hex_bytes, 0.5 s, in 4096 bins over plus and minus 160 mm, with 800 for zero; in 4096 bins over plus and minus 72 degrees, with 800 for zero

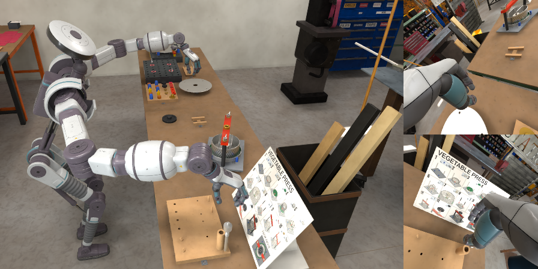R 124 896 928, 0 100 1, 100 0 6, 45, tips 21 25 154, 30 90 155, 5 91 155. L -47 914 2262, 0 100 1, -89 0 45, 16, tips 21 -40 153, 30 -76 155, 6 -76 155. Base. Camera 1107, 1 54 84, 100 -3 0

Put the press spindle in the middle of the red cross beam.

4E97B58E37F97FB7A49EF800800800800800800800800800800800800800800800DDC800800800800800800800800800800800800
